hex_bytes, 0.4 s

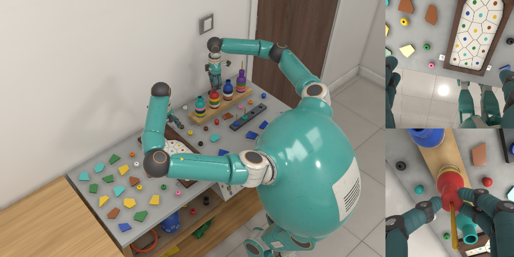R 52 1273 1539, -2 100 -3, 34 -2 -94, 18, tips 0 -17 144, 12 18 146, -12 18 146. L -156 1182 1121, 0 100 0, 65 0 76, 126, tips 0 75 145, 12 -74 147, -12 -74 147. Base. Camera 1434, -3 71 70, 100 4 0

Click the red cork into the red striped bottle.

7FF8017DD800800800F96800800800800800800800800800800800800800800800000800800800800800800800800800800800800
